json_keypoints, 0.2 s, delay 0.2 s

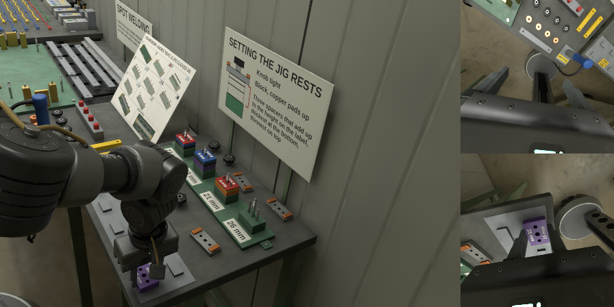R 244 -584 27, 4 13 -99, -95 32 0, 40. L 352 160 349, 0 0 -100, 0 -100 0, 110. Base. Camera -126 -1008 683, 70 48 -53, 61 -79 10
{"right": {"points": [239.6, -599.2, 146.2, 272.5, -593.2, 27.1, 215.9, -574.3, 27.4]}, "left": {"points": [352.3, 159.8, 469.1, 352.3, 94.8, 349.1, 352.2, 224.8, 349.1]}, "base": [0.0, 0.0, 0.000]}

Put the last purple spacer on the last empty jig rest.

{"right": {"points": [249.7, -600.9, 165.9, 277.9, -595.5, 46.9, 233.6, -576.3, 47.1]}, "left": {"points": [352.3, 160.1, 469.1, 352.2, 95.0, 349.1, 352.2, 225.0, 349.0]}}
